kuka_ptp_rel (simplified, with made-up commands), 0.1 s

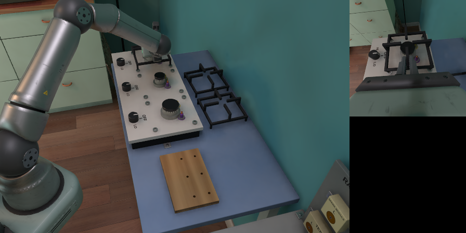R joints -7 51 -21 84 92 48 66, 765 52 134, 57 53 -63, 68 -73 0, 8. Torso joints 560. Base. Camera -192 -582 854, 63 35 -69, 48 -88 0

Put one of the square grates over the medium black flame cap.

PTP_REL {A1 0.32, A2 0.15, A3 0.30, A4 0.19, A5 0.56, A6 0.23, A7 -0.62}
GRIP(0.0)
